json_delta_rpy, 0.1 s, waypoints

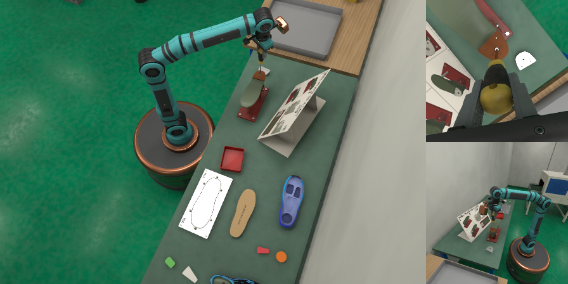R 538 256 319, 2 2 -100, -79 61 0, 31. Base. Camera 750 -811 1588, -21 38 -90, 95 31 -9

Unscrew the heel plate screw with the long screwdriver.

{"arm": {"position": {"x": -1.3, "y": 0.2, "z": -1.2}, "rotation": {"roll": 0.0, "pitch": 0.3, "yaw": 33.0}, "grip": 0.20}, "base": {"forward": 0.0, "left": 0.3, "turn_left": 0.0}}
